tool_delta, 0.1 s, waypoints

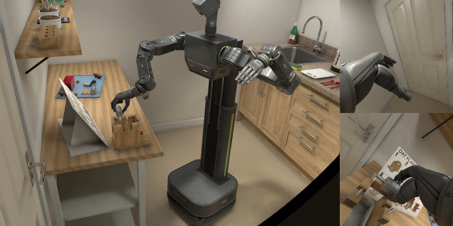R -242 728 1392, -33 94 -8, -90 -34 -26, 30, tips 14 17 105, 20 60 105, 5 60 105, -8 36 47, -19 35 43. L 298 474 1192, -59 79 -16, 32 42 85, 81, tips 13 10 103, 18 -89 104, 3 -90 105, -11 -90 102, -24 -88 86. Base. Camera 924, 1 47 88, 100 -2 0

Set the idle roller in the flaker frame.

R519481519490503497486t502530490i499487496m499486495r500500500l500500500 L502500499500500500500 B500500500
